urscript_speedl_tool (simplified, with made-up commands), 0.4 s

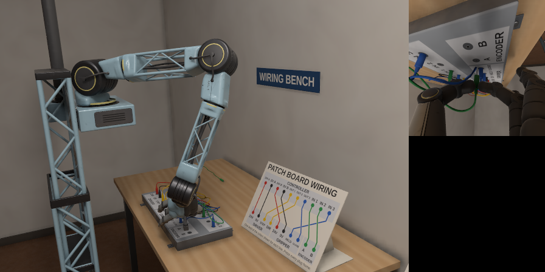R -120 669 1380, -7 68 73, -100 0 -9, 4, tips 0 -15 158, 30 93 177, 0 12 160, -30 93 177. Base. Camera 765, -1 24 97, 100 5 0

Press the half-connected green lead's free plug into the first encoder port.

speedl(in_tool([0.023, -0.005, 0.002, 0.03, 0.03, -0.03]), a=5)
rq_move(255)
set_thumb([0.000, 0.000, 0.000])
set_index([0.000, 0.000, 0.000])
set_middle([0.000, 0.000, 0.000])
set_ring([0.000, 0.000, 0.000])
set_base([0.000, 0.000, 0.000])
